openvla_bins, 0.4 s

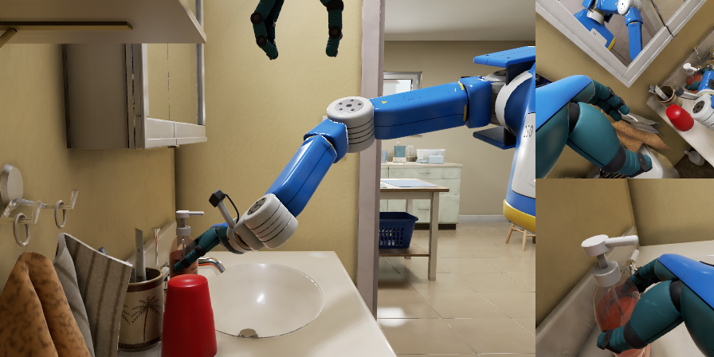R -164 159 822, -82 57 6, 0 -11 99, 64, tips 15 9 126, 20 87 127, 4 88 125. L 45 -174 555, 0 99 10, 99 1 -15, 63, tips 15 -8 125, 21 -86 126, 4 -86 125. Camera 349, 0 -99 -10

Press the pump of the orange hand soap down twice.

133 118 127 128 128 128 130 128 128 128 128 128 128 128 128 128 127 135 139 128 137 128 155 128 122 128 128 131 128 128 130 128
